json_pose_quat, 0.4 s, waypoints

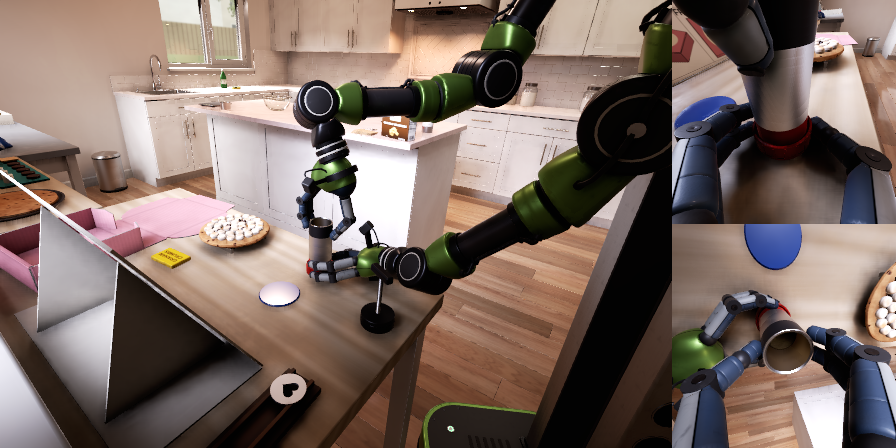R 545 -27 108, 20 -10 -97, 88 -41 22, 45, tips 0 -31 146, 12 31 147, -12 31 147. L 545 -29 19, 95 -18 -26, -22 -96 -15, 50, tips 0 34 145, 12 -33 146, -12 -35 146. Base. Camera 454 615 417, 9 -90 -42, -99 -11 3
{"right": {"position": [0.545, -0.027, 0.108], "rotation": [0.095, 0.838, 0.534, 0.060], "gripper": 0.045, "thumb": [0.000, -0.031, 0.146], "index": [0.012, 0.031, 0.147], "middle": [-0.012, 0.031, 0.147]}, "left": {"position": [0.545, -0.029, 0.019], "rotation": [0.008, 0.781, -0.136, 0.609], "gripper": 0.050, "thumb": [0.000, 0.034, 0.145], "index": [0.012, -0.033, 0.146], "middle": [-0.012, -0.035, 0.146]}, "base": [0.000, 0.000, 0.000]}

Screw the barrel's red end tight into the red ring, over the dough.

{"right": {"position": [0.546, -0.025, 0.106], "rotation": [0.105, 0.929, 0.354, 0.038], "gripper": 0.026, "thumb": [0.000, -0.007, 0.137], "index": [0.012, 0.014, 0.141], "middle": [-0.012, 0.013, 0.142]}, "left": {"position": [0.544, -0.028, 0.019], "rotation": [0.012, 0.783, -0.136, 0.607], "gripper": 0.036, "thumb": [0.000, 0.018, 0.141], "index": [0.012, -0.020, 0.144], "middle": [-0.012, -0.019, 0.143]}}
